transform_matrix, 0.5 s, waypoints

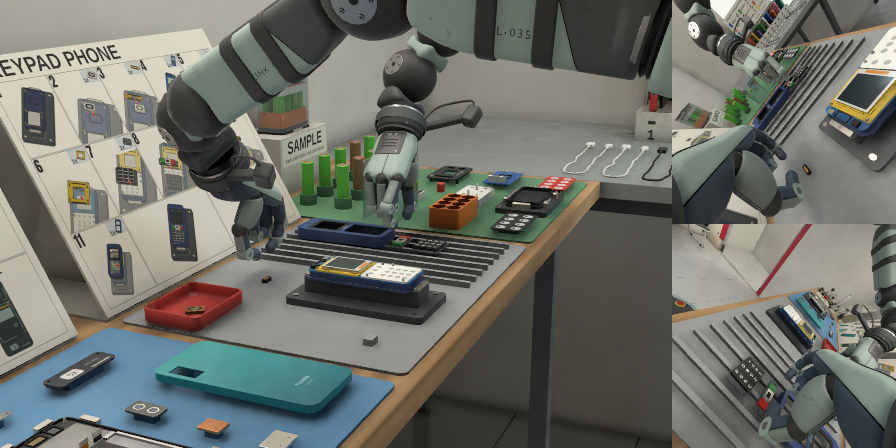R 491 -124 31, -7 1 -100, -3 100 1, 22, tips 13 16 90, 14 64 92, 5 37 62, -8 33 56. L 591 46 27, 0 0 -100, 3 100 0, 9, tips 15 -24 91, 15 -55 92, 5 -37 62, -8 -34 55. Base. Camera 62 909 354, 43 -86 -28, -90 -44 -2
right matrix: -0.997 -0.033 -0.066 0.491 -0.034 0.999 0.009 -0.124 0.065 0.011 -0.998 0.031; gripper: 0.022; thumb: 0.013 0.016 0.090; index: 0.014 0.064 0.092; middle: 0.005 0.037 0.062; ring: -0.008 0.033 0.056
left matrix: -1.000 0.029 -0.004 0.591 0.029 1.000 -0.001 0.046 0.004 -0.001 -1.000 0.027; gripper: 0.009; thumb: 0.015 -0.024 0.091; index: 0.015 -0.055 0.092; middle: 0.005 -0.037 0.062; ring: -0.008 -0.034 0.055
base: 0.000 0.000 0.000

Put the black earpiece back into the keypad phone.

right matrix: -0.997 -0.033 -0.065 0.491 -0.034 0.999 0.009 -0.124 0.065 0.011 -0.998 0.031; thumb: 0.013 0.016 0.091; index: 0.013 0.064 0.092; middle: 0.006 0.037 0.062
left matrix: -0.939 -0.343 0.005 0.589 -0.343 0.939 -0.005 0.048 -0.003 -0.006 -1.000 0.025; gripper: 0.010; thumb: 0.015 -0.023 0.091; ring: -0.008 -0.034 0.056
